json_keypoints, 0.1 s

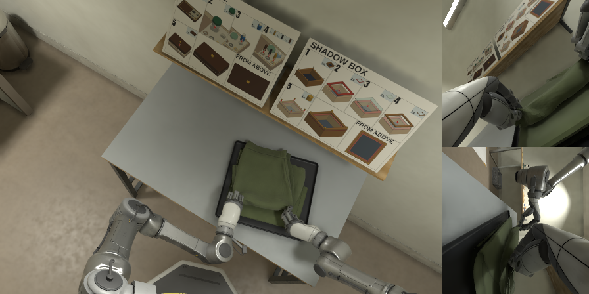R 492 -272 881, 75 25 -61, -18 97 17, 0, tips 18 49 132, 18 62 136, 5 57 134, -11 54 131. L 499 -59 880, 66 -3 -75, -75 4 -66, 0, tips 18 -49 132, 25 -62 136, 7 -60 135, -11 -55 131. Base. Camera 166 48 2322, 34 0 -94, 21 -97 8
{"right": {"points": [401.8, -301.6, 954.8, 493.6, -281.6, 879.5, 490.0, -262.3, 882.9], "thumb": [18.4, 48.8, 132.3], "index": [18.2, 62.3, 136.4], "middle": [5.1, 57.0, 133.9], "ring": [-11.0, 54.1, 131.3]}, "left": {"points": [420.4, -54.9, 970.7, 491.7, -58.1, 873.7, 506.8, -58.9, 886.8], "thumb": [18.4, -48.9, 132.3], "index": [24.8, -62.3, 135.9], "middle": [6.5, -60.0, 135.3], "ring": [-11.0, -55.1, 131.2]}, "base": [0.0, 0.0, 0.000]}

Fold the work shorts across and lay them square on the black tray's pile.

{"right": {"points": [382.6, -302.9, 941.4, 475.7, -282.9, 867.6, 472.0, -263.6, 871.0], "thumb": [21.0, 73.7, 119.2], "index": [21.1, 40.4, 127.6], "middle": [5.6, 50.9, 130.8], "ring": [-11.0, 54.7, 131.3]}, "left": {"points": [402.4, -56.4, 958.1, 473.4, -59.2, 860.9, 488.5, -59.9, 874.0], "thumb": [21.4, -74.0, 119.2], "index": [21.6, -42.2, 127.0], "middle": [6.1, -51.9, 130.7]}, "base": [-0.1, -0.1, 0.000]}
